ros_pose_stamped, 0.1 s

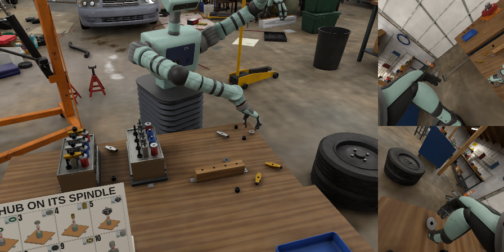R 572 123 42, -1 0 -100, 77 63 -1, 38, tips 12 14 104, 17 64 105, 4 65 105. L 458 319 536, 0 0 -100, -100 0 0, 81, tips 13 10 103, 18 -89 104, 3 -90 105. Base. Camera 1416 -850 834, -69 48 -53, 57 82 -1
right_pose: {position: {x: 0.5717, y: 0.1233, z: 0.0423}, orientation: {x: -0.429, y: -0.903, z: 0.003, w: 0.003}}
right_gripper: {position: 0.0378}
right_thumb: {thumb_x: 0.0123, thumb_y: 0.0140, thumb_z: 0.1044}
right_index: {index_x: 0.0174, index_y: 0.0644, index_z: 0.1054}
right_middle: {middle_x: 0.0038, middle_y: 0.0646, middle_z: 0.1053}
left_pose: {position: {x: 0.4584, y: 0.3186, z: 0.5356}, orientation: {x: -0.707, y: 0.707, z: -0.001, w: 0.001}}
left_gripper: {position: 0.0806}
left_thumb: {thumb_x: 0.0127, thumb_y: 0.0103, thumb_z: 0.1033}
left_index: {index_x: 0.0178, index_y: -0.0890, index_z: 0.1043}
left_middle: {middle_x: 0.0035, middle_y: -0.0895, middle_z: 0.1052}
base: {forward: 0.0000, left: 0.0000, turn_left: 0.000}

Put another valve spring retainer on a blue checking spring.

right_pose: {position: {x: 0.5756, y: 0.1278, z: 0.0385}, orientation: {x: -0.425, y: -0.905, z: -0.003, w: -0.003}}
right_gripper: {position: 0.0381}
right_thumb: {thumb_x: 0.0123, thumb_y: 0.0138, thumb_z: 0.1044}
right_index: {index_x: 0.0172, index_y: 0.0642, index_z: 0.1058}
right_middle: {middle_x: 0.0038, middle_y: 0.0645, middle_z: 0.1058}
left_pose: {position: {x: 0.4584, y: 0.3180, z: 0.5357}, orientation: {x: -0.707, y: 0.707, z: -0.001, w: 0.001}}
